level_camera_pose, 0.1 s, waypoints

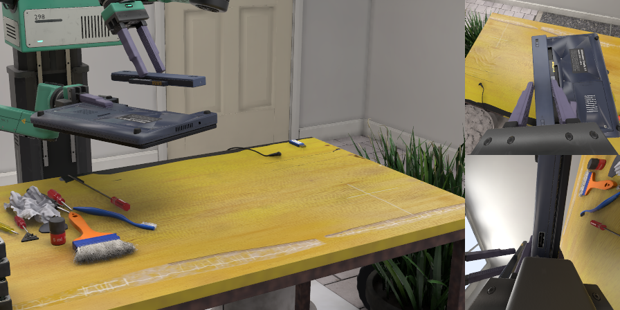R -241 349 1402, 64 -4 -77, 3 100 -3, 27. L -157 265 1429, 44 82 -37, -63 -1 -78, 37. Camera 1230, 0 29 96, 100 -1 0
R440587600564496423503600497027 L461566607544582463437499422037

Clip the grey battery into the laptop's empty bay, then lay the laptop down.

R440586601564493423505600495000 L460570606543582463436499423000
